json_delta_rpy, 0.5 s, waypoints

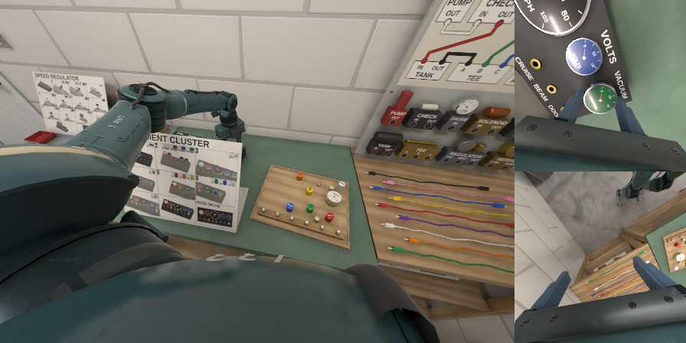R 314 -475 445, 0 0 -100, 0 100 0, 110. L 561 446 79, 0 0 -100, 92 -39 0, 54. Base. Head 31 47. Camera 98 41 576, 58 35 -73, 52 -86 0

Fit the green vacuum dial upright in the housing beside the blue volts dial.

{"right": {"position": {"x": -0.1, "y": -0.1, "z": 0.0}}, "left": {"position": {"x": 0.2, "y": 0.2, "z": -13.1}, "grip": 0.40}, "base": {"forward": -0.1, "left": 0.3, "turn_left": 0.0}, "head": {"pan": -0.1, "tilt": -0.1}}
